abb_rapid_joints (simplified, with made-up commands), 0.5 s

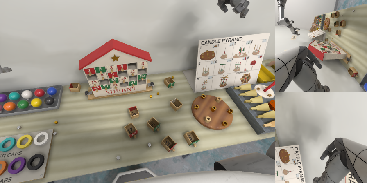R joints 136 91 -126 110 -113 63 -166, 590 -462 439, 16 -68 -71, 95 29 -7, 34, tips 13 16 134, 16 86 135, 7 47 80, -11 43 71. L joints 101 110 -123 113 -15 36 36, 537 398 340, 68 -10 -72, 12 99 -3, 34, tips 13 -16 134, 16 -85 136, 7 -47 80, -11 -43 71. Torso joints 748. Base. Camera 127 -13 659, 59 -11 -80, -18 -98 0
T_ROB_R: MoveAbsJ [135.6,91.5,-126.5,110.3,-112.8,63.0,-166.0], v10, fine, tool0;
T_ROB_R: g_MoveTo 34.2;
T_ROB_R: Set_thumb [12.9,15.7,133.8];
T_ROB_R: Set_index [16.2,85.6,135.2];
T_ROB_R: Set_middle [7.0,46.6,80.3];
T_ROB_R: Set_ring [-10.9,43.5,71.0];
T_ROB_L: MoveAbsJ [100.9,110.0,-122.8,112.5,-15.3,35.9,36.4], v10, fine, tool0;
T_ROB_L: g_MoveTo 34.5;
T_ROB_L: Set_thumb [12.9,-15.7,134.0];
T_ROB_L: Set_index [16.0,-85.3,135.8];
T_ROB_L: Set_middle [7.1,-47.4,79.9];
T_ROB_L: Set_ring [-10.7,-43.3,71.3];
Set_torso [748.5];
Set_base [0.0,0.0,0.0];

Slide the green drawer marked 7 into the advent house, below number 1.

T_ROB_R: MoveAbsJ [133.4,90.9,-125.7,110.0,-110.0,61.6,-161.1], v30, fine, tool0;
T_ROB_R: g_MoveTo 34.1;
T_ROB_R: Set_thumb [13.0,15.7,133.9];
T_ROB_R: Set_index [16.3,85.5,135.2];
T_ROB_R: Set_middle [7.1,46.6,80.4];
T_ROB_R: Set_ring [-10.9,43.7,70.7];
T_ROB_L: MoveAbsJ [101.0,109.9,-122.8,112.6,-15.5,35.9,36.6], v10, fine, tool0;
T_ROB_L: g_MoveTo 34.6;
T_ROB_L: Set_thumb [13.1,-15.4,134.0];
T_ROB_L: Set_middle [7.1,-47.4,80.0];
T_ROB_L: Set_ring [-10.3,-43.9,71.3];
